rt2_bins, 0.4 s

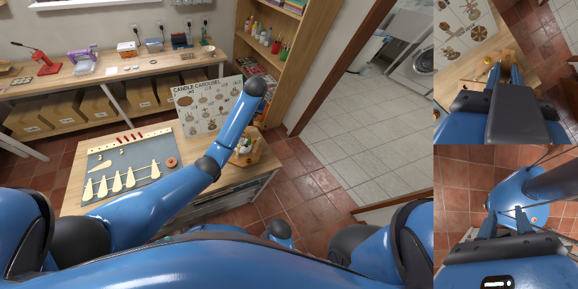R 83 -216 697, -34 1 -94, -58 79 22, 40. L 630 -155 1017, 43 -18 -88, -39 -92 0, 25. Base. Camera 102 1 1498, 58 2 -82, 3 -100 0

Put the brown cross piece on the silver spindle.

0 128 128 128 128 128 128 147 127 125 117 128 128 127 254 128 128 128
